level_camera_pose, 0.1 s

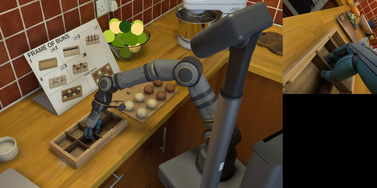R -189 894 836, -7 100 7, -60 2 -80, 16, tips 13 25 104, 21 54 105, 6 54 105. Base. Camera 927, 0 63 77, 100 0 0
R453724459493600507440502420016t500500500i500500500m500500500 B500500500

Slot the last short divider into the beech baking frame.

R453717460493600507439502421017t500499501
